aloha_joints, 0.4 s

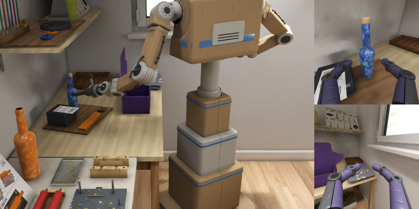R joints -14 57 -41 116 26 14 126, 376 -228 302, 82 57 2, 57 -82 0, 28, tips 0 -23 146, 0 22 147. L joints -26 28 15 82 9 4 127, 355 612 153, 88 39 -28, 41 -91 1, 72, tips 0 45 146, 0 -44 146. Torso joints 635. Base. Camera -1385 1072 833, 81 -44 -40, -48 -88 -1
[-0.453, 0.481, 0.261, 1.436, 0.160, 0.073, 2.221, 0.57, 0.000, 0.045, 0.146, 0.000, -0.044, 0.146, -0.242, 0.990, -0.717, 2.024, 0.449, 0.245, 2.195, 0.22, 0.000, -0.023, 0.146, 0.000, 0.022, 0.147, 0.635, 0.000, 0.000, 0.000]

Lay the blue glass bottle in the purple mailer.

[-0.311, 0.445, 0.214, 1.079, 0.178, 0.429, 2.182, 0.57, 0.000, 0.046, 0.146, 0.000, -0.044, 0.146, -0.242, 0.989, -0.717, 2.022, 0.450, 0.247, 2.195, 0.22, 0.000, -0.023, 0.146, 0.000, 0.022, 0.147, 0.635, 0.000, 0.000, 0.000]
